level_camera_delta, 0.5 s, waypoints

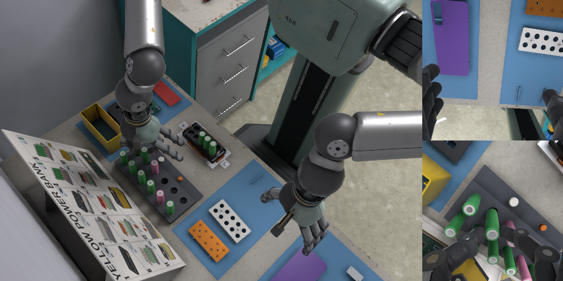R -121 880 501, 0 100 0, 100 0 -2, 13, tips 0 -16 145, 23 93 137, 0 14 147, -23 93 137. L 221 812 293, 0 100 0, -69 0 72, 123, tips 0 71 145, 23 -69 147, 0 -69 147, -23 -69 147. Base. Camera 968, 5 85 52, 100 -6 0

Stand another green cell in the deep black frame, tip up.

R544483525496491506487t500511496i500493504m500483493r500491506 L500500500500500500499t500500500m500500500 B500500500
